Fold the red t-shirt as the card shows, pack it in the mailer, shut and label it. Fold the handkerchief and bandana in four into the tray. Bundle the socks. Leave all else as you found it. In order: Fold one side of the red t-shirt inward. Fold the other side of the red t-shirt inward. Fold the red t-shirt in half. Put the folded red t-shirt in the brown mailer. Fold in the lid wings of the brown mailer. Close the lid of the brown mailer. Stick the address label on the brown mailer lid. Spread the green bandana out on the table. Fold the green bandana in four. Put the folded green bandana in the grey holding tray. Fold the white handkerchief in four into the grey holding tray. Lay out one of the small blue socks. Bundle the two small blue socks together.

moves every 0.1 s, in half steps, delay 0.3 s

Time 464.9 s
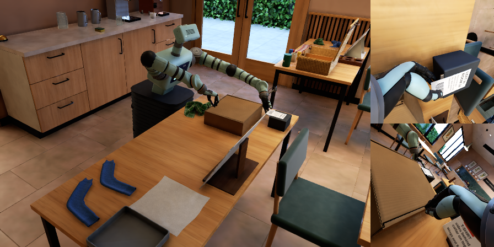C530 R549700657521598499598479493000t512536604i518542606m503543605e452627649 L646722683510500400500400500025t512479604i518442605m503442605e593689783

Rt500503499
Ri500498499
Lt500495500i500505500m500504500
hold
Lt500495500i500505500m500504500
Lt500496500i500506500m500504500
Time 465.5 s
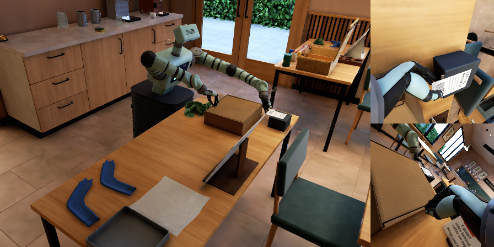C530 R549700657521598499598479493000t512536604i519542605m503543605e452627649 L646722684510500400500400500020t512477604i518444605m503444605e593689783

Rt501503499 Lt500496500i500505500m500504500
Ri499497499 Lt500496500i500506500m500504500
Lt500496500i500506500m500505500
Lt500496500i500506500m500505500
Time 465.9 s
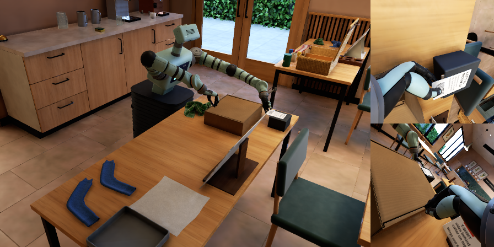C530 R549700657521598499598479493000t512536604i519542605m503543605e452627649 L646722684510500400500400500011t513473604i518450606m503449605e593689783

Lt500496500i500505499m500505500
Lt500496500m500505500
Lt500495500m500504500
Lt501488495i499509497m500503498
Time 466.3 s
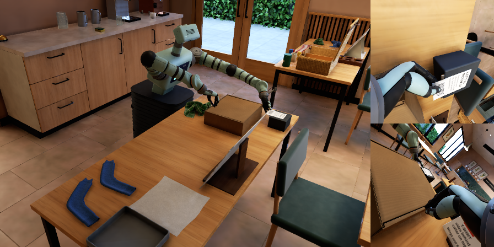C530 R549700657521598499598479493000t512536604i518542605m503543605e452627649 L646722684510500400500400500000t513468605i518457606m503454605e593689783

Lt503476488i498517492m501506496
Lt505468480i497524486m501510493
hold
Lt505469481i497524486m500511494
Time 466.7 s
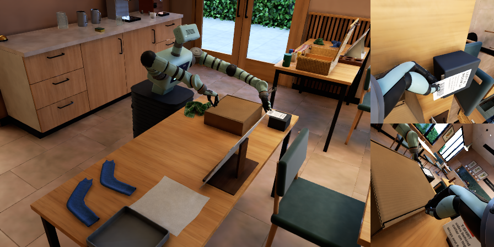C530 R549700657521598499598479493000t512536604i518542605m503543605e452627649 L646722684510500400500400500000t513465604i518458605m504456605e593689783

hold
hold
hold
hold
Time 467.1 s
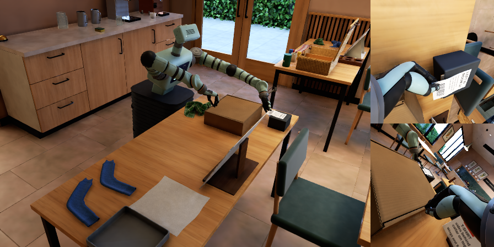C530 R549700657521598499598479493000t512536604i518542605m503543605e452627649 L646722683510500400500400500000t513465604i518458605m503457605e593689783

L495492504
L495488504
L495486504
L495484504
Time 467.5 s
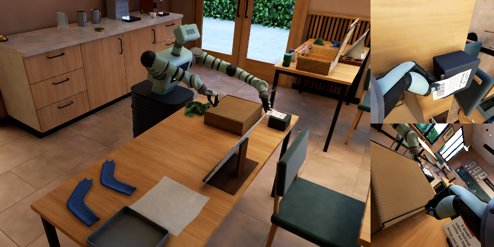C530 R549700657521598499598479493000t512536604i518542605m503543605e452627649 L646722683510500400500400500000t513465604i518459605m502457605e593689783

L495484504
L497486503
L497486503
L497484503
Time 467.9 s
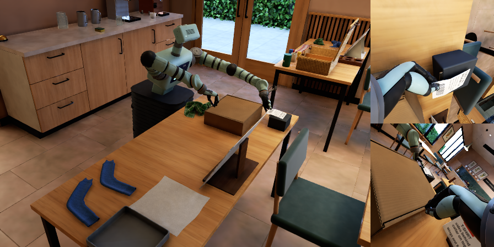C530 R549700657521598499598479493000t512536604i518542605m503543605e452627649 L646719684510500400500400500000t512465604i518459605m502457605e593688784

L498482504
L498484504
L497484503
L497484503
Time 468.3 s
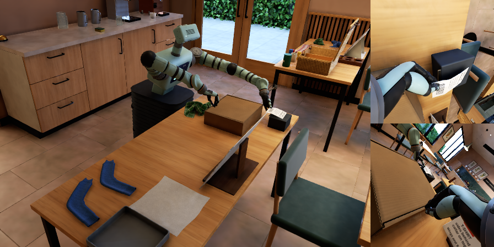C530 R549700657521598499598479493000t512536604i518542605m503543605e452627649 L646716684510500400500400500000t512465604i518459605m502457605e594687785

L495486504
L495486504
L497484503
L497484503
